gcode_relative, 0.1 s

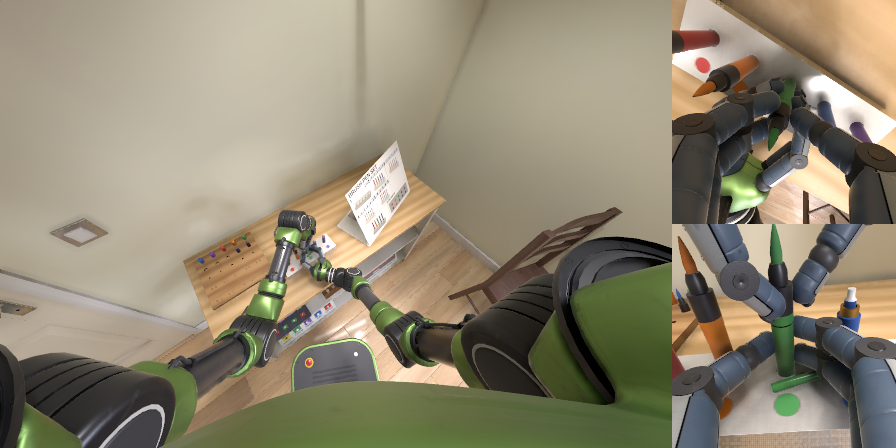R 544 48 66, 88 46 -10, 46 -89 0, 7, tips 0 -13 145, 12 12 145, -12 12 145. L 550 46 110, -9 10 -99, 79 -60 -13, 9, tips 0 13 145, 12 -12 146, -12 -13 147. Base. Camera 103 -11 939, 53 -8 -84, -15 -99 0

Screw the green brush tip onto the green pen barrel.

T1 G91 G1 X0.0 Y0.0 Z0.0 A0.0 B0.0 C0.0 S0.0
T2 G91 G1 X-0.9 Y-0.1 Z-0.2 A0.2 B0.3 C-10.8 S0.0
